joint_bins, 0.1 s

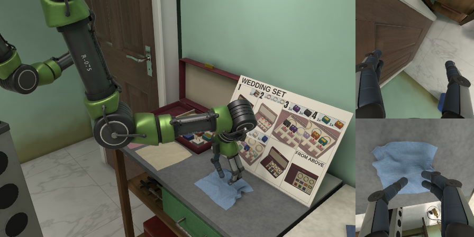R joints 49 4 88 30 -107 66, 364 -489 849, -5 -12 -99, -34 -93 13, 28, tips 0 -23 145, 12 22 146, -12 22 146. L joints 0 14 85 0 -110 0, 596 221 905, 48 0 -88, -88 0 -48, 126, tips 0 75 145, 12 -74 147, -12 -74 147. Torso joints 734. Camera -424 -798 1514, 75 46 -47, 51 -86 -4

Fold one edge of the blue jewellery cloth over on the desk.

133 132 120 129 126 123 56 128 128 128 128 128 128 128 128 128 128 128 128 128 128 128 255 128 128 128 128 128 128 128 128 128 128
